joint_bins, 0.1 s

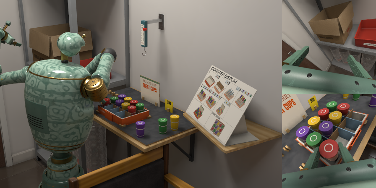R joints 123 -24 -120 101 -123 127 -53, 361 -16 98, 41 -68 -60, -85 -52 1, 51. L joints 144 119 -52 115 131 -132 20, 185 631 423, 82 41 -41, 16 -83 -53, 110. Torso joints 305. Base. Camera -1296 -1654 1033, 72 59 -36, 63 -78 -1

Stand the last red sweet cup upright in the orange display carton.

127 128 127 127 128 128 128 106 128 128 128 128 128 128 128 255 128 128 128 128
